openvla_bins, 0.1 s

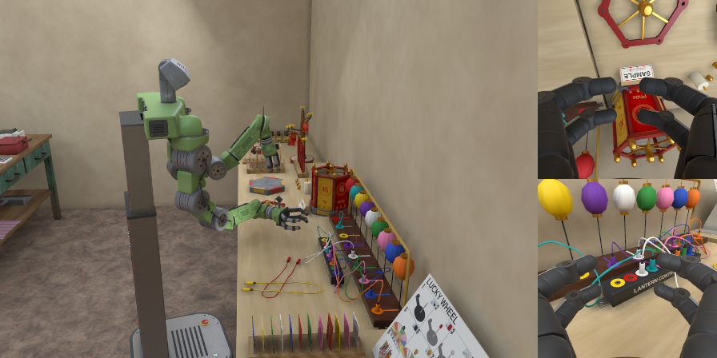R 151 185 2119, 85 18 -49, -52 30 -80, 59, tips 18 -37 138, 18 38 138, -18 38 138, -18 -38 138. L 34 -51 2417, 27 85 44, 2 -47 88, 21, tips 19 18 131, 18 -18 131, -18 -19 131, -18 19 131. Base. Camera 1019, 0 -94 -34

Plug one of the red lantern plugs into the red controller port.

128 126 121 134 132 133 111 128 130 126 128 125 125 128 125 125 128 131 125 128 128 128 128 128 128 42 128 128 128 128 128 128 128 128 128 128 128 128 128 128 128
